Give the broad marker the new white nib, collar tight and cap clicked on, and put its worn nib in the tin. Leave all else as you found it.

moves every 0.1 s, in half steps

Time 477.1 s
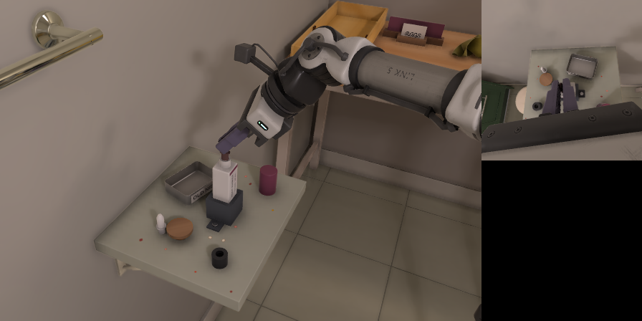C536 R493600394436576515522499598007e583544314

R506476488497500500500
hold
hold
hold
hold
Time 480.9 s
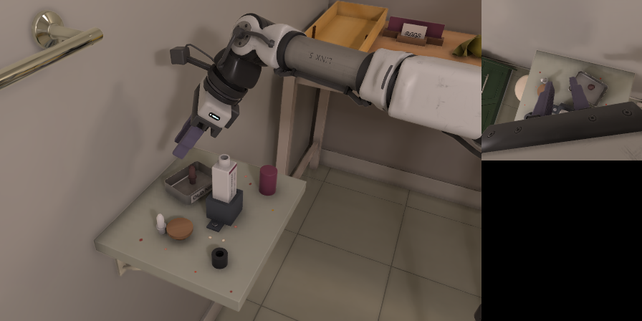C536 R473606398445583501503500600029e572552337

R490540425506568505500
R489564430507564510500
R491576439507558512500
R491572446505550514500
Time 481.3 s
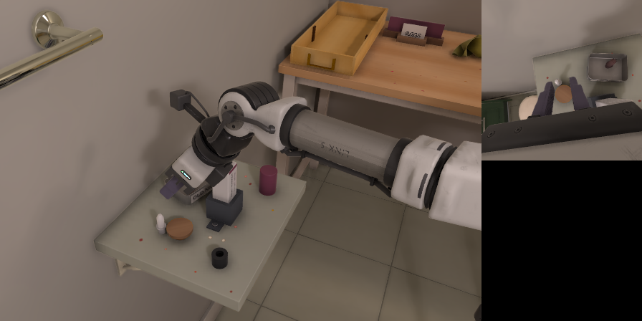C536 R472617383447579530547498588029e578565318

R488558469503534510500
R486540491500516507500
R491522504500506503500
hold
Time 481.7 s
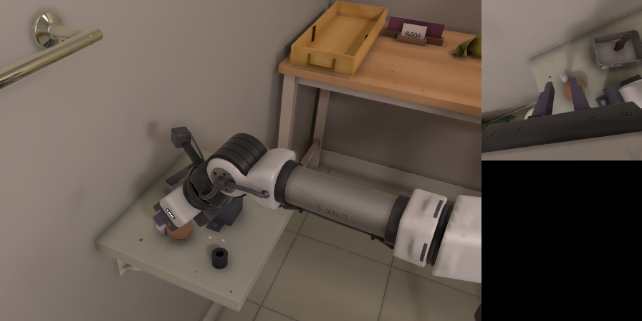C536 R469626380448576539560500580029e580575316

hold
hold
R495508506
R490516510
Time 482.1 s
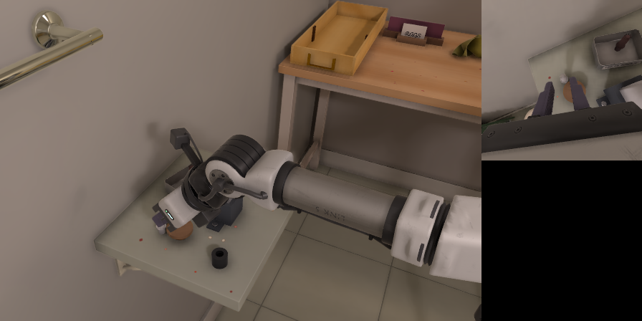C536 R469627381448576539561500580029e579575317

R483528518
R480534520
R482532519
R486522511
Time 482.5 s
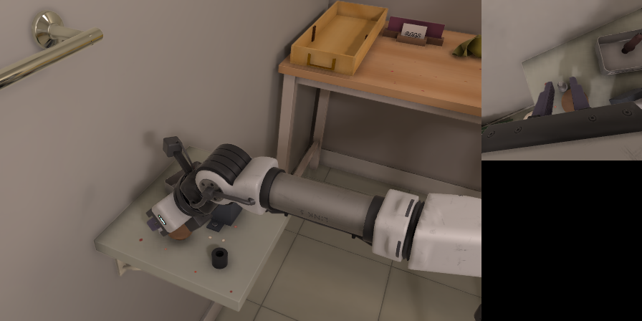C536 R465634384449576539561500580029e577579323

R491510504
hold
hold
R500500500500500500479
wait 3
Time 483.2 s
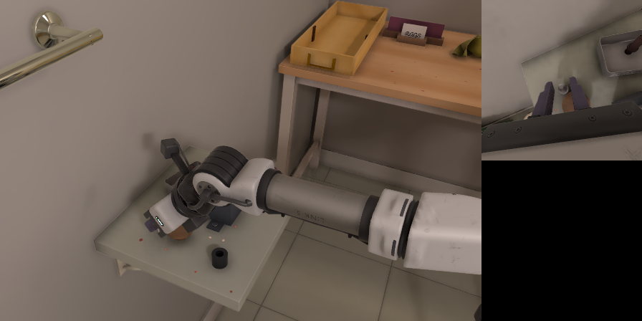C536 R464634384448576539561500580028e576579325

hold
hold
R500498500
R500486500
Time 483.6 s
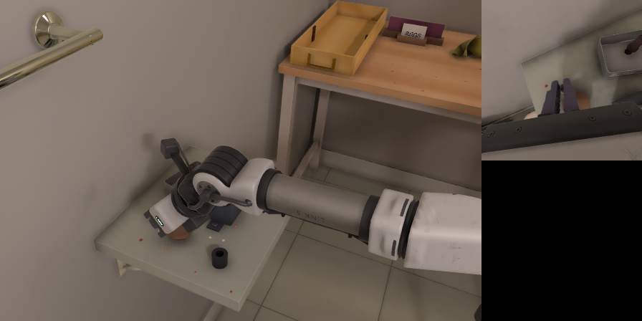C536 R464634384448576539560500580009e576579325

R501468502
R508444501500496500500
R519426505500492500500
R540420512499486498500
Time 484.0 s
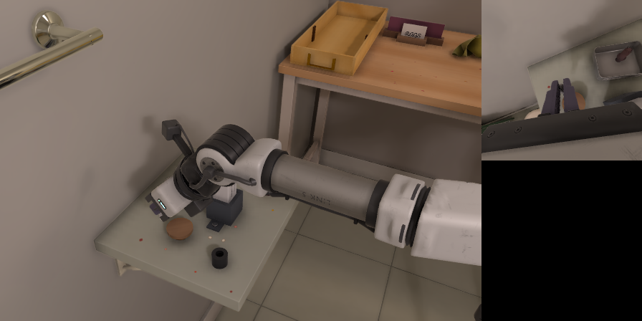C536 R466624385447576538558500581008e577573322

R556422517499480498500
R566424520499476498500
R569426520499476498500
R570426522500476500500
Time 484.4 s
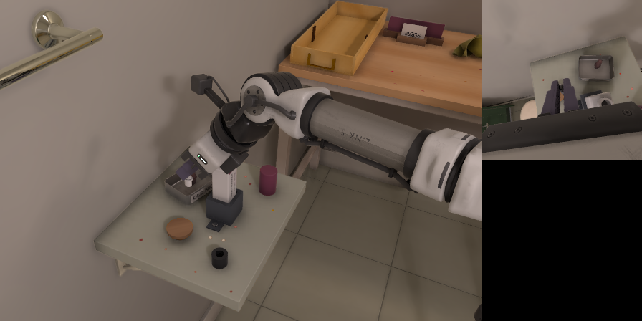C536 R479608389443577528545500589008e581558314

R571430524500474500500
R574448524500472500500e516434495
R571470524501474502500e513448500
R551496517501482502500
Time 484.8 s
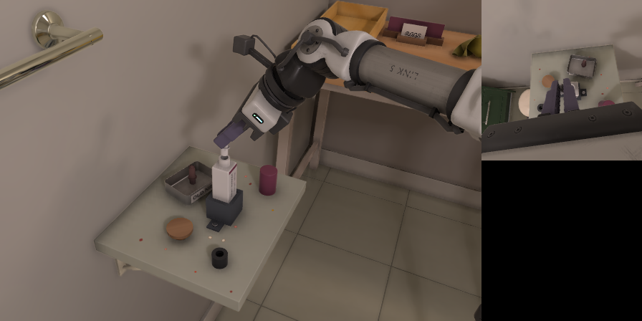C536 R494597394437576517527501596008e584544313

R527514509502490499500
R510516503
hold
R500502500500500500500
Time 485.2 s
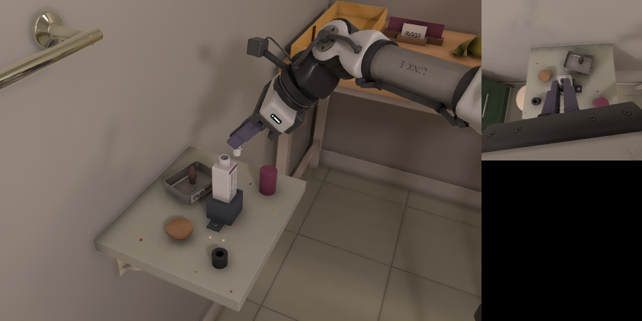C536 R497599396437576515523500597008e584544313

hold
hold
hold
R496500501
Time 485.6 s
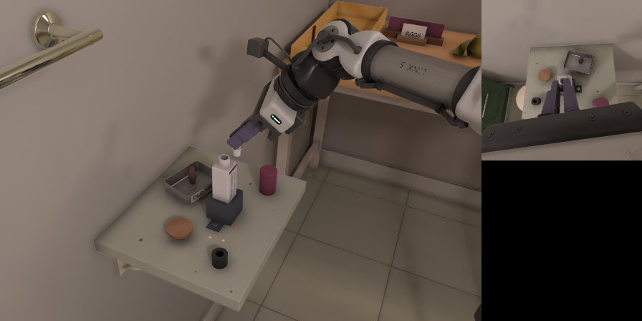C536 R497599396437576515523500597008e584544313

R491500502
R488500504
R487500503
R487500503
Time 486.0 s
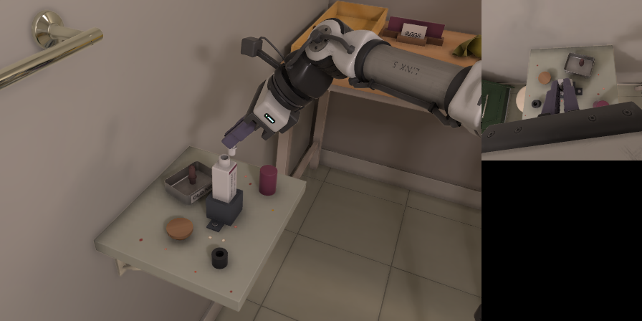C536 R495599396437576515523500597008e583545314

R490502503
R490502503
R490500503
R490502503
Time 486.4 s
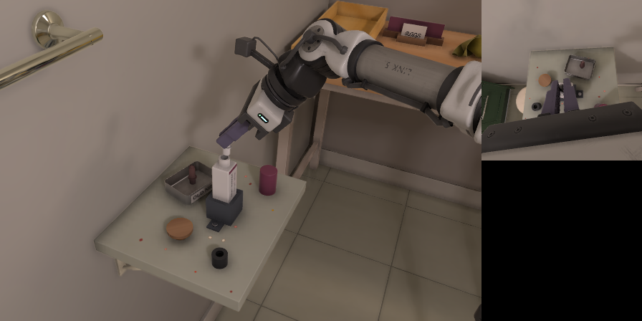C536 R492599397437576515523500597008e582546316

R494506502
R497510500
R500510500
R500512500
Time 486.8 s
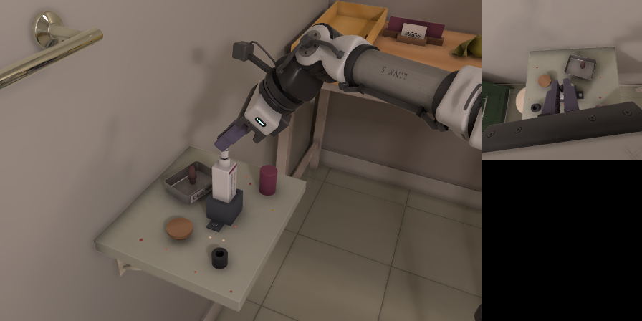C536 R492601397437576515523500597008e582547316

R501512502
R500512500
R500512500
R500514500
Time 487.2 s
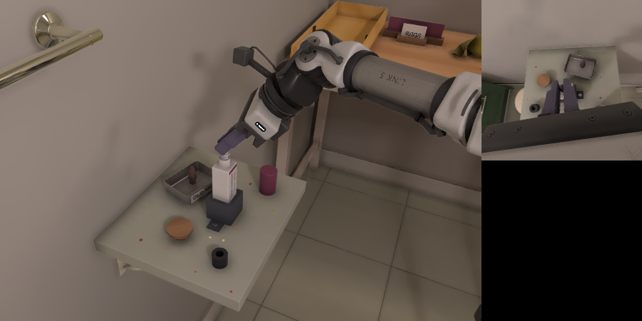C536 R492603397437576515523500597008e581548316

R500516500
R500516500
R500516500
R500516500
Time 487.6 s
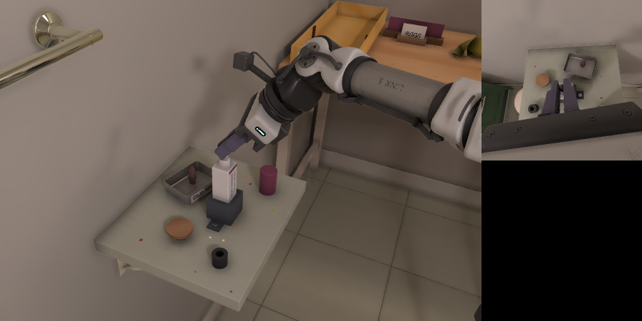C536 R492605397436576515523500597008e581549316

R500520500
R499524498
R499530498
R499536498
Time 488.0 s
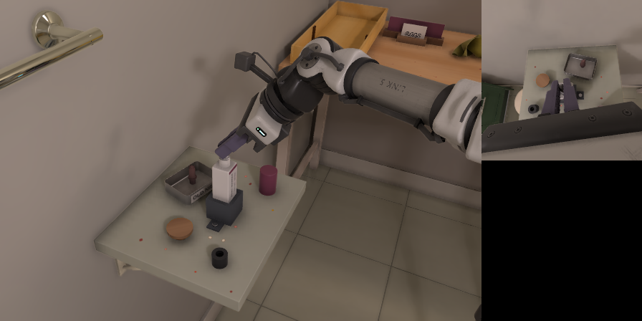C536 R492605397435575515523500597008e581549316

R499540498
R499546498
R497506500499500496500
R497504500499500496500
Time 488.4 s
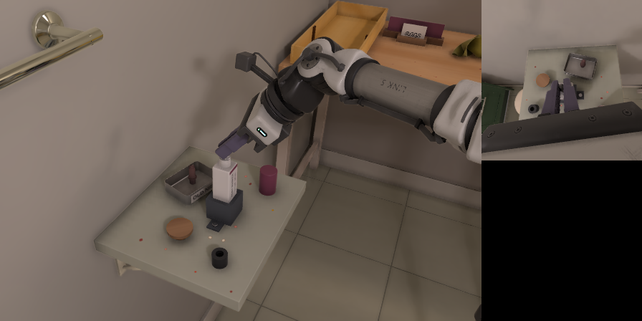C536 R492605397436575515523500597008e581549316

hold
hold
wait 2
R500502500500500500500
hold
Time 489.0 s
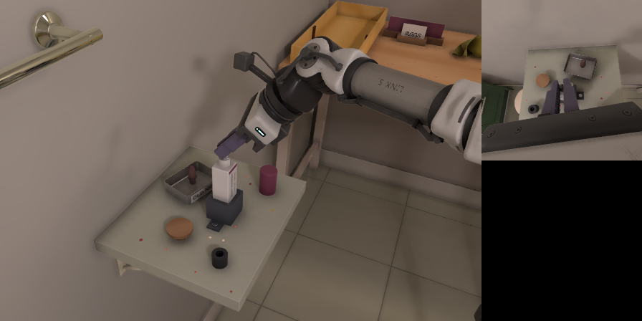C536 R492605397436575515523500597008e581549316

hold
hold
R500500500
hold
hold
hold
R500500500500500500520
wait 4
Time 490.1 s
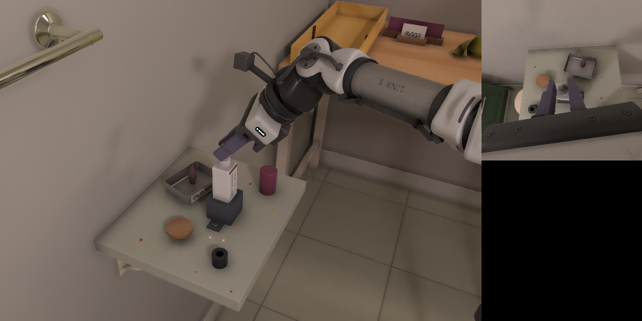C536 R492605397436575515523500597028e581549316

hold
R502498499
R508490497499500498500
R514478492499500496500
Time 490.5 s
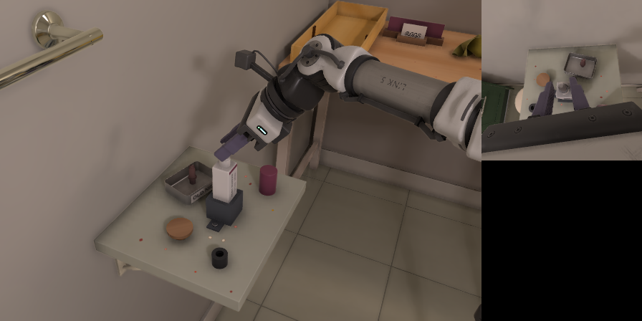C536 R493604397436576515523500597028e581549315

R520464480496502491500
R517464467491506482514
R508494454485510471500
R495530444482512463500
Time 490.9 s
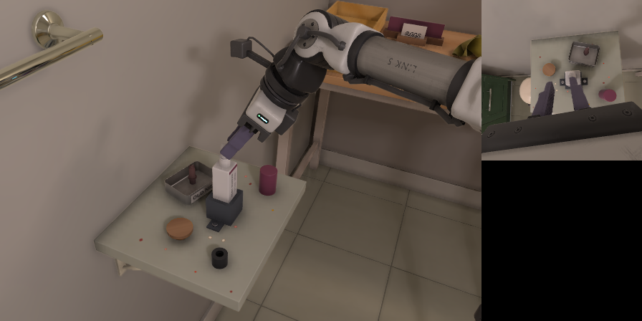C536 R496600389450586512528503596035e584544314

R491560439481514459500
R490574437483516458500
R491582436483516458500
R493584438483516458500
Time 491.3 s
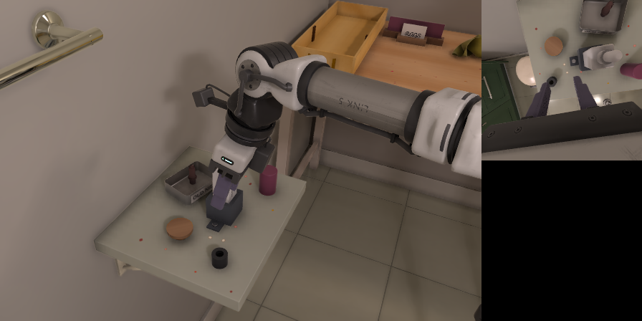C536 R494615376479598505539504592042e579551319

R492582443485516461500
R492574450489514466500
R496558468494508479500
R499540486497504492500
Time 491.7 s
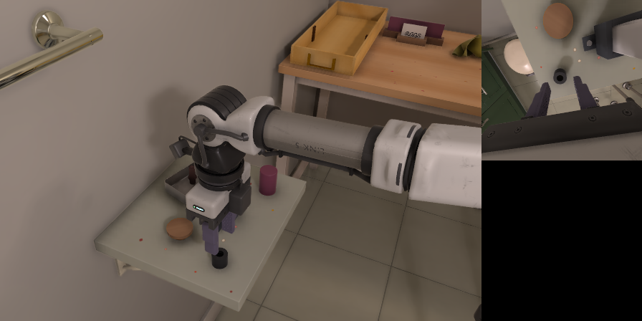C536 R493629367500600501547499588042e574561328

R499518496
R500506500
hold
hold
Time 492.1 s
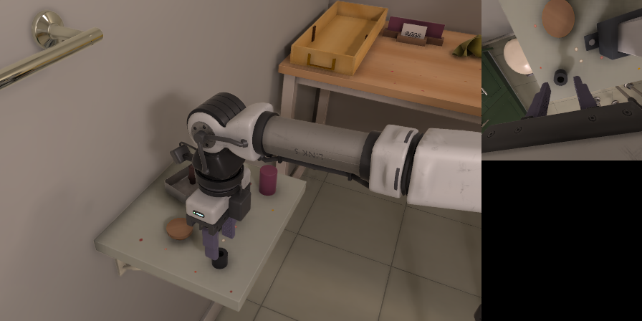C536 R493631367500600500548500588042e574562329

R499508498
R498518497
R498532497499500498500
R497540500
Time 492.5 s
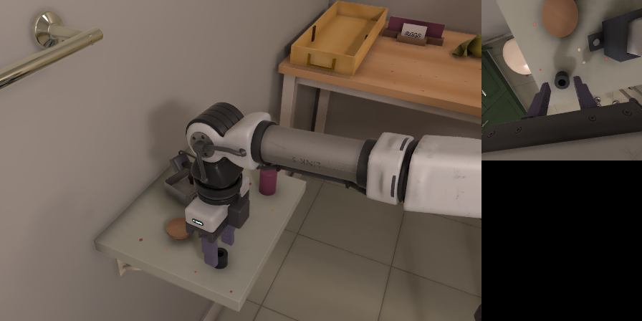C536 R493635367500600500548500588042e574564329

R498536501
R500526500
R502512499
hold
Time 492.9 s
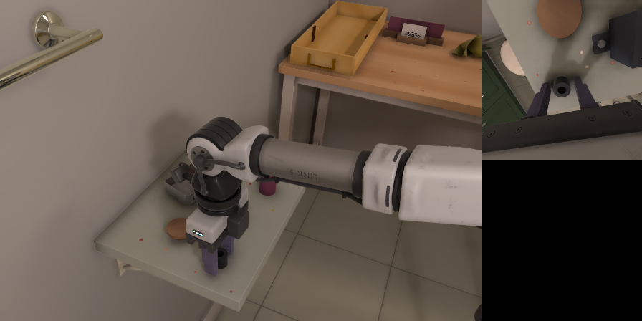C536 R493640367500600500548500588042e573567330

hold
R500500500500500500460
R500500500500500500460
R500500500500500500460
hold
R500500500500500500471
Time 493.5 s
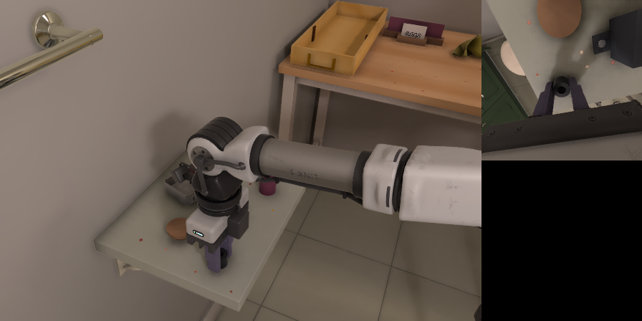C536 R493640367500600500548500588027e573567330

hold
R500498500
R500488500
R498472501
R499448506
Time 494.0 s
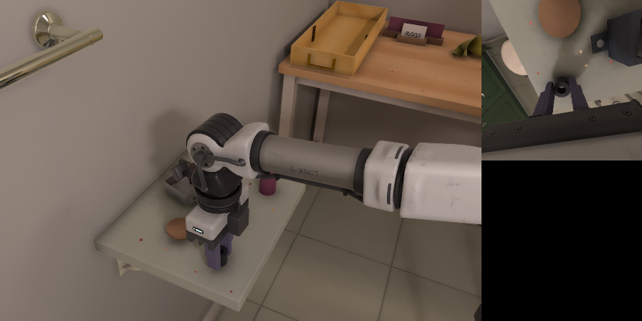C536 R493637367500600500548500588027e573566330

R501428514
R502418529
R503414543500498500500
R503414553
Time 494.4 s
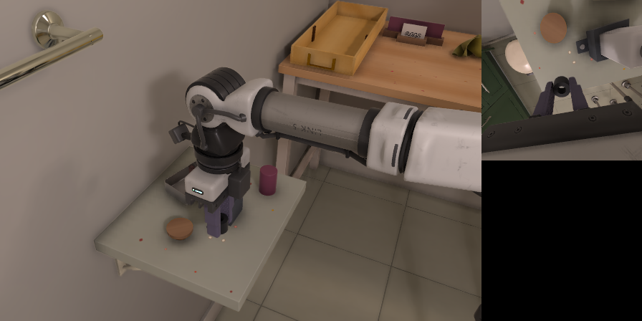C536 R493621372500600500547500588027e573557332

R503416556
R503418556
R502418559500498500500
R503426563
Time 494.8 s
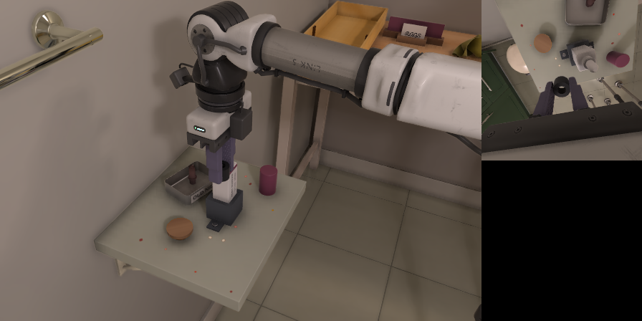C536 R493604384500600500546500589027e572549341

R504442568
R504482558
R503520540
R500538520
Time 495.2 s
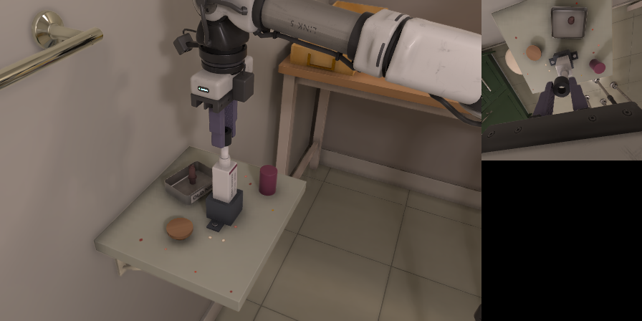C536 R494598396500600500546500589027e571548350

R500534507
R501520502
hold
hold
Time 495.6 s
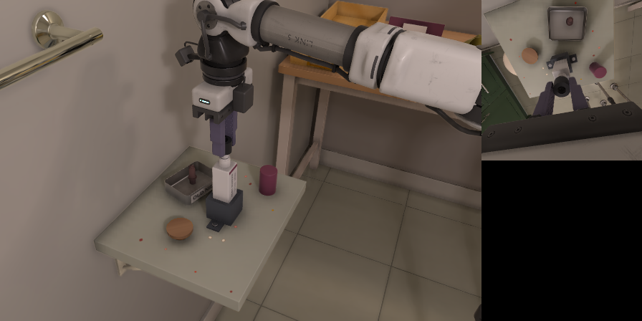C536 R494603397500600500546500589027e571550350

R499500498
hold
R500508500
R503516500
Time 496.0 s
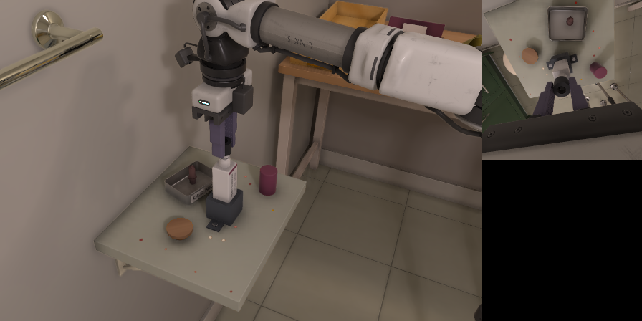C536 R494604397500600500546500589027e570550350

R502518499
R500514500
R500510500
R500506500500492500500
